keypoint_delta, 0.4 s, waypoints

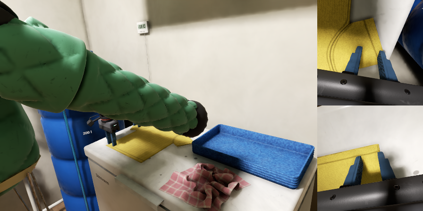R -282 490 979, 0 100 0, -72 0 70, 31. L -175 490 1189, 0 100 0, -72 0 70, 32. Base. Camera 504, -3 31 95, 100 10 0

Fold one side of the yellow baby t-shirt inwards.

R502502497490501510509501492 L503503497510500491490500510 B500500500
